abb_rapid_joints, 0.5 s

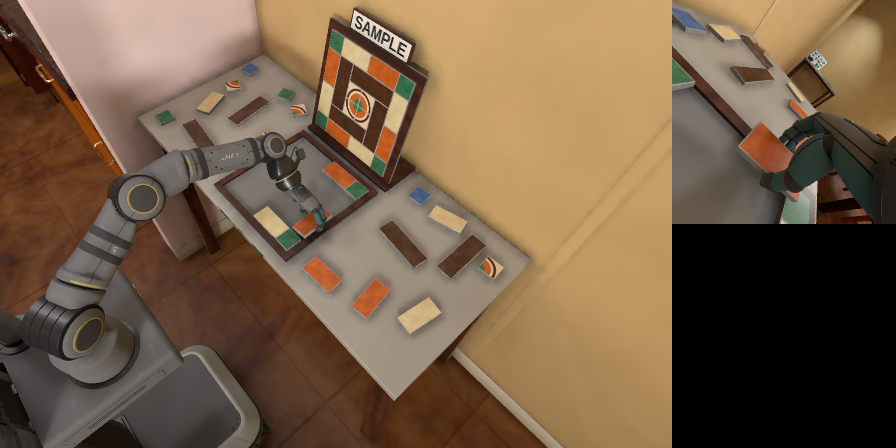R joints -28 64 -39 54 -10 72 98, 608 -36 50, 0 -12 -99, 3 -99 12, 43, tips 12 10 104, 18 65 105, 4 66 105. Torso joints 504. Base. Camera 232 -534 960, 38 41 -83, 74 -67 1
MoveAbsJ [-27.6,64.0,-38.7,54.4,-9.6,72.4,98.2], vmax, fine, tool0;
g_MoveTo 43.2;
Set_thumb [12.5,9.8,104.3];
Set_index [17.8,65.4,105.2];
Set_middle [3.7,65.9,105.0];
Set_torso [504.4];
Set_base [0.0,0.0,0.0];

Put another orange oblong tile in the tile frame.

MoveAbsJ [-26.9,67.0,-38.2,48.5,-8.7,77.1,100.2], vmax, fine, tool0;
g_MoveTo 28.7;
Set_thumb [13.7,21.6,102.7];
Set_index [17.5,58.0,104.2];
Set_middle [3.8,61.6,104.1];
Set_base [-0.2,-0.2,0.0];
